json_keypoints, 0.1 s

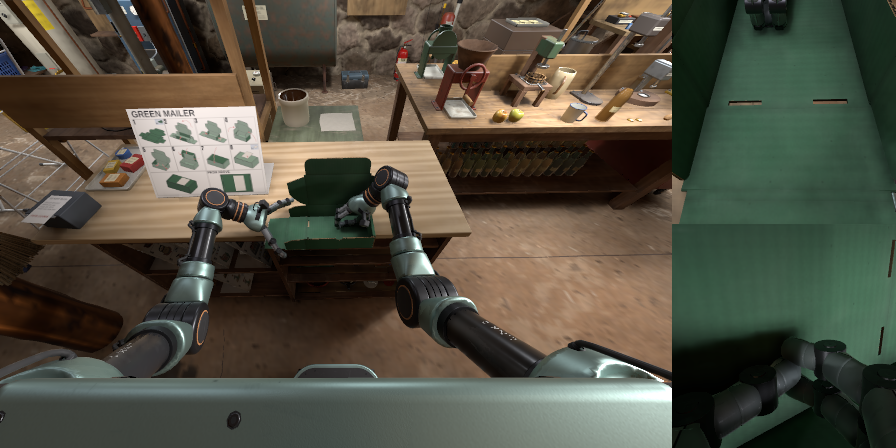R 582 -18 873, -1 56 -83, -3 83 56, 0, tips 0 1 141, 12 7 146, -12 6 145. L 556 148 889, 7 -82 -57, -100 -2 -9, 126, tips 0 102 126, 12 -102 129, -12 -102 129. Base. Head 0 53. Camera 122 0 1485, 60 0 -80, 0 -100 0
{"right": {"points": [582.5, -85.8, 972.2, 582.0, -26.5, 867.4, 581.5, -10.0, 878.6], "thumb": [0.0, 1.0, 141.3], "index": [11.5, 6.7, 145.6], "middle": [-11.5, 6.0, 145.2]}, "left": {"points": [547.4, 246.7, 957.8, 483.2, 146.9, 882.6, 628.6, 150.0, 896.2], "thumb": [0.0, 102.0, 125.6], "index": [11.5, -101.8, 128.9], "middle": [-11.5, -102.4, 128.6]}, "base": [0.0, 0.0, 0.000], "head": [0.000, 0.926]}

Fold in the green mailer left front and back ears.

{"right": {"points": [581.8, -82.9, 958.4, 580.7, -25.3, 852.7, 580.2, -8.6, 863.7], "thumb": [0.0, -2.1, 143.1], "index": [11.5, 0.6, 144.3], "middle": [-11.5, 3.1, 144.6]}, "left": {"points": [549.1, 243.7, 954.3, 485.1, 144.0, 878.9, 630.5, 147.5, 892.3], "thumb": [0.0, 102.7, 124.9], "index": [11.5, -102.3, 128.2], "middle": [-11.5, -102.8, 128.3]}}
